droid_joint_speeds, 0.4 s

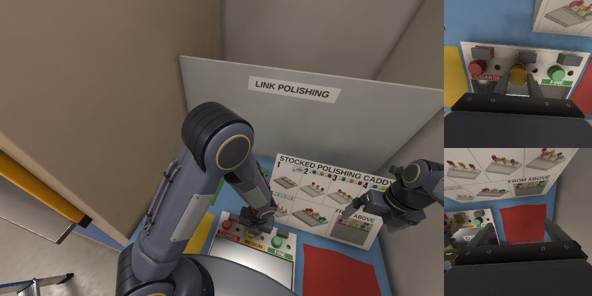R joints -18 10 -31 110 -17 58 -4, 384 -316 252, 0 0 -100, 0 -100 0, 110. L joints -46 50 -11 120 -19 24 56, 314 -6 81, 0 0 -100, 0 -100 0, 38. Torso joints 593. Base. Camera 48 24 787, 65 22 -73, 32 -95 0

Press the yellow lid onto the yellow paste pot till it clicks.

[0.00, 0.00, 0.00, 0.00, 0.00, 0.00, 0.00, 0.00, 0.00, 0.04, -0.01, -0.01, 0.00, -0.04, 0.00, 1.00, 0.000, 0.000, 0.000, 0.000]
